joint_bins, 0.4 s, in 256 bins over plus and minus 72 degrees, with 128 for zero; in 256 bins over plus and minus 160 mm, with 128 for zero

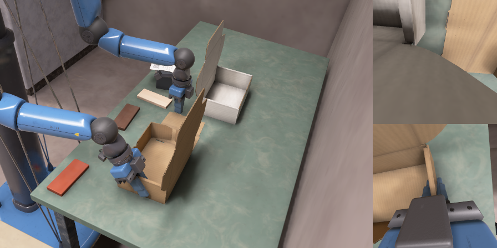R joints -16 -6 92 -11 -54 20, 501 -128 29, 56 0 -83, 1 -100 0, 13. L joints 10 2 87 0 -89 -14, 441 277 12, 0 0 -100, -8 -100 0, 0. Torso joints 774. Base. Camera 776 -708 888, -21 71 -67, 93 37 9

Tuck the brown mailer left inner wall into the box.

128 128 128 128 128 128 12 130 118 141 134 141 125 1 128 128 128 128
